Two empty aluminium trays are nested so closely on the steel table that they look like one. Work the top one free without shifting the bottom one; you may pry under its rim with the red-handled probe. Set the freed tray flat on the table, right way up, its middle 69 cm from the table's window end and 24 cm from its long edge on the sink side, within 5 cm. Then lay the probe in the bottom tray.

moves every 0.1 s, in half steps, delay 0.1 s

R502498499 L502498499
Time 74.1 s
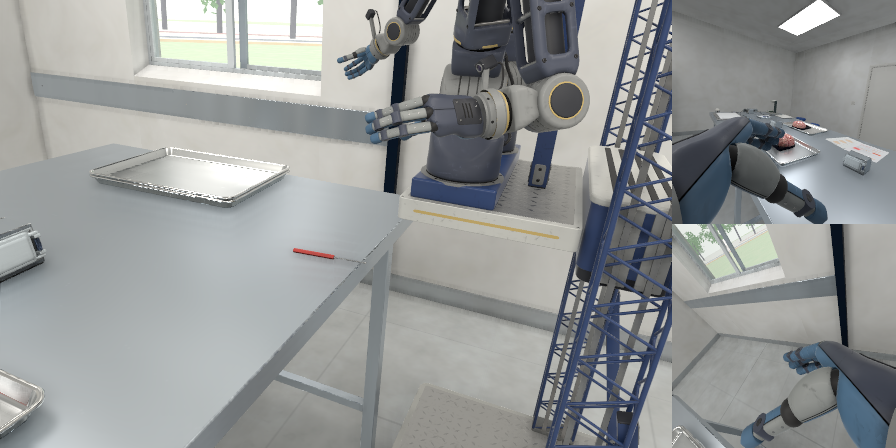C522 R510534636409541509524535590081t513490603i518589604m503590605r489590602e581446568 L521536418420545539555532577081t513510603i518411604m503411605r489410602e559453448

Lm500501500
Li498500500m500516499r500509501
L502500500i496500500m500537488r500536496
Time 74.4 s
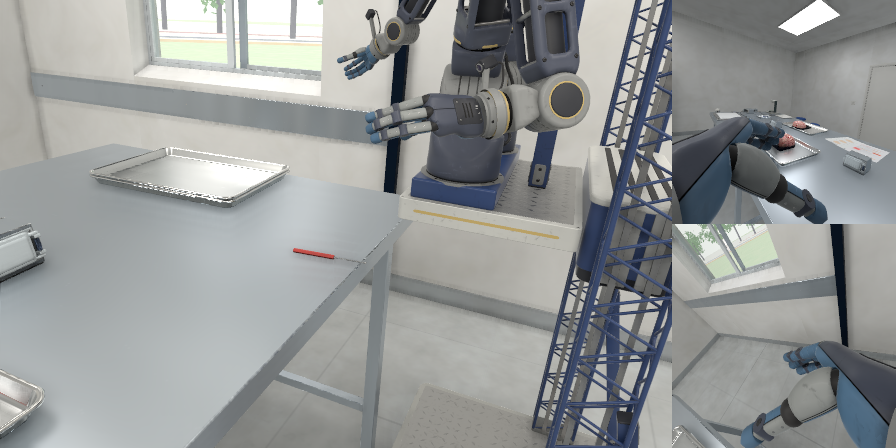C522 R510534636409541509524535590081t513490603i518589604m503590605r489590602e581446568 L521535417420545539555532577081t513510603i518411604m503411605r489410602e559452448

Li496500500m501547468r502554473
Li497500500m502535463r502544457
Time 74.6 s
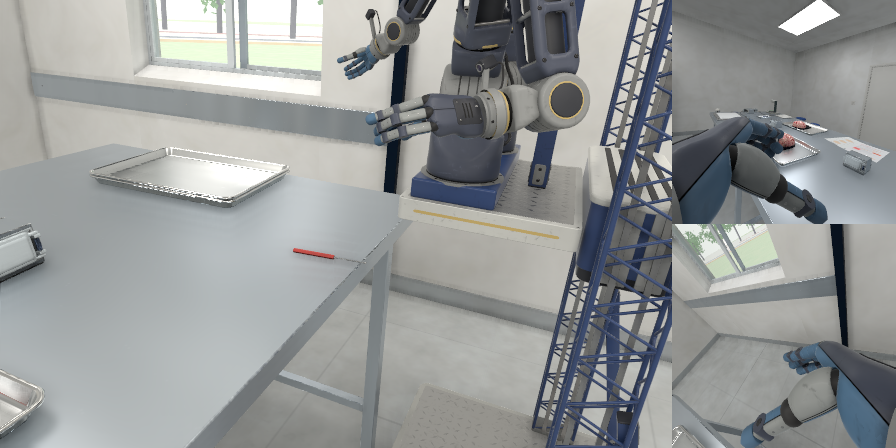C522 R510534636409541509524535590081t513490603i518589604m503590605r489590602e581446568 L521536417420545539555532577078t513510603i516411604m503429603r489424603e559452448

Lr502520462
hold
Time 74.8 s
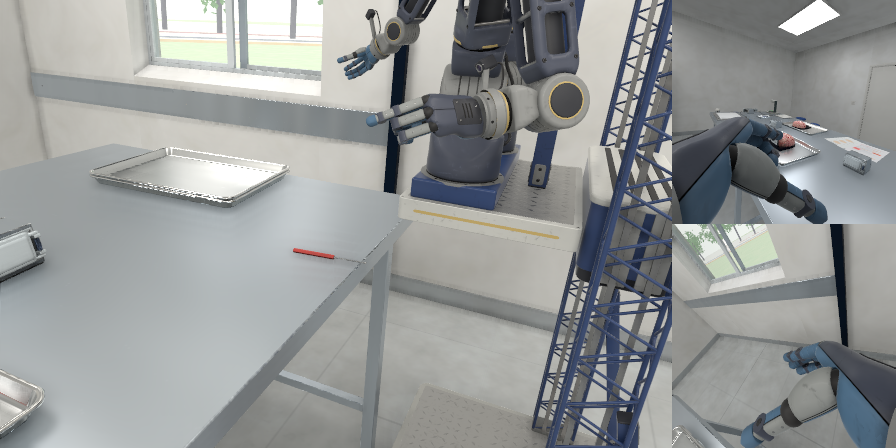C522 R510534636409541509524535590081t513490603i518589604m503590605r489590602e581446568 L521536418420545539555532577061t513510603i513411604m505462572r491466569e559452448

Lm500501494r500501494
Lr500499496
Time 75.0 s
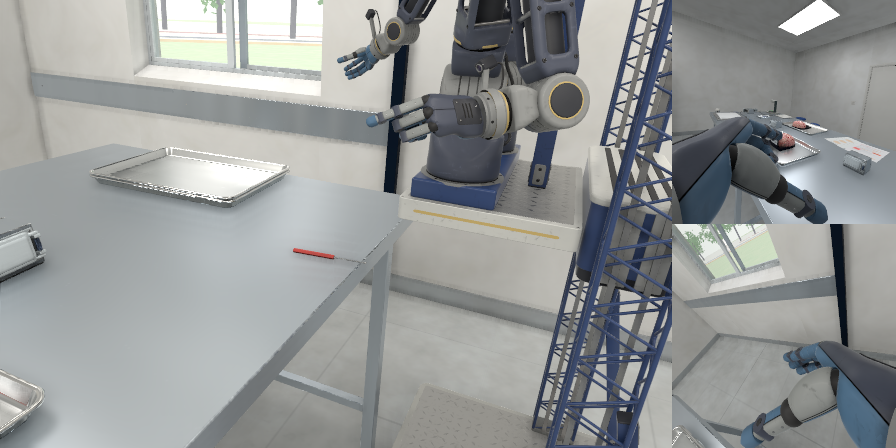C522 R510534636409541509524535590081t513490603i518589604m503590605r489590602e581446568 L521536418420545539555532577060t513511603i513411604m505464566r491467559e559452448

Rm500499500 Lm500500497
Ri498500500m500484499r500491501
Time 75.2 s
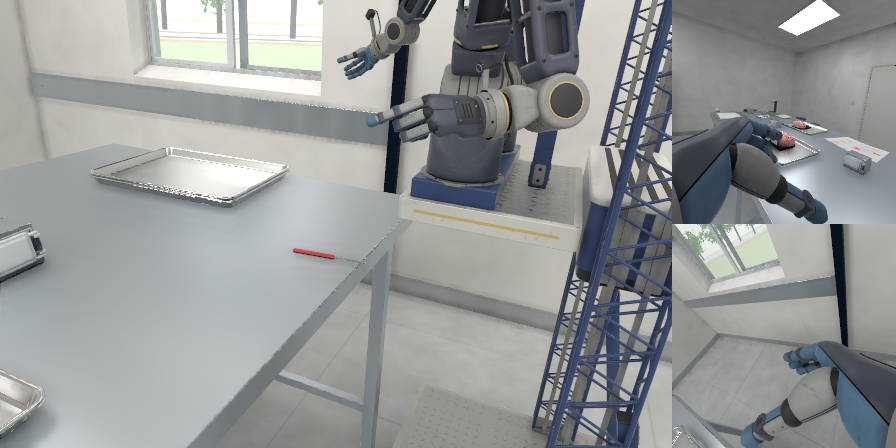C522 R510534636409541509524535590081t513490603i518589604m503590605r489590602e581446568 L521536418420545539555532577061t513511603i513411604m505464563r491467557e559452448

Ri496500500m500463488r500464495
Ri496500500m501453468r502446473
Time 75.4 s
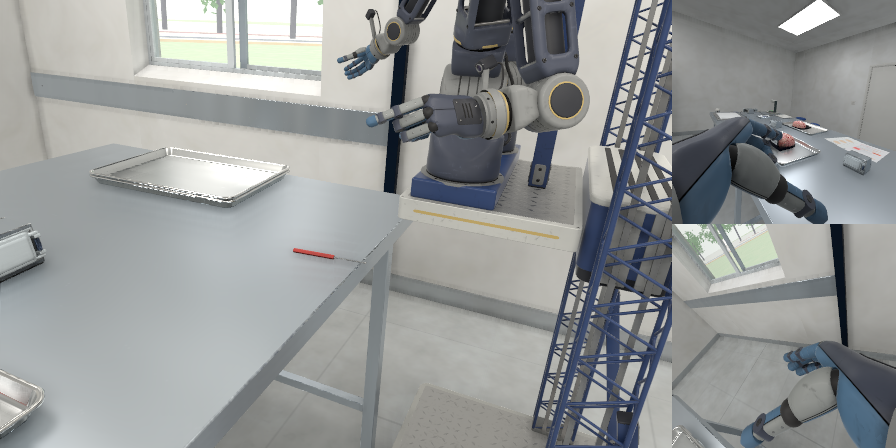C522 R510534636409541509524535590081t513490603i517589604m503580605r489584603e581446568 L521536418420545539555532577061t513511603i513411604m505464563r491466556e559452448

Ri497500500m502465463r502457456
Rr502481461
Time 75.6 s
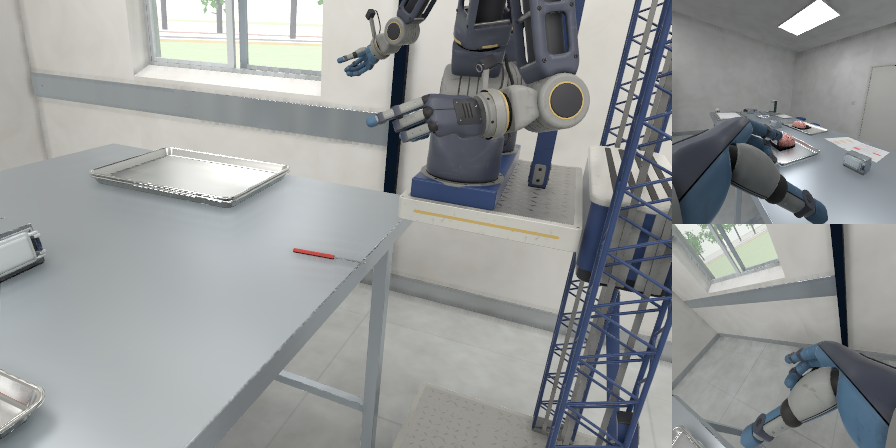C522 R510534636409541509524535590064t513490603i514589604m504545584r490542587e581446568 L521536418420545539555532577061t513511603i513411604m505464563r491466556e559452448

Rr501497479
Rm500499494
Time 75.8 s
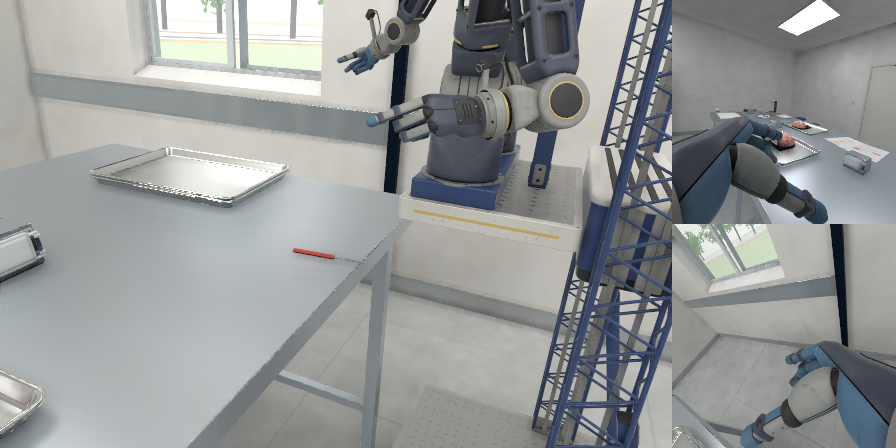C522 R510534636409541509524535590061t513490603i513589604m505537569r491533563e581446568 L521536418420545539555532577061t513511603i513411604m505464563r491466556e559452448

Rt500501500i500499500r500500497 Lt500499500i500501500
R494502499501500502500t500512501i500489501m500500497 L490500500501502496500t500488501i500511501
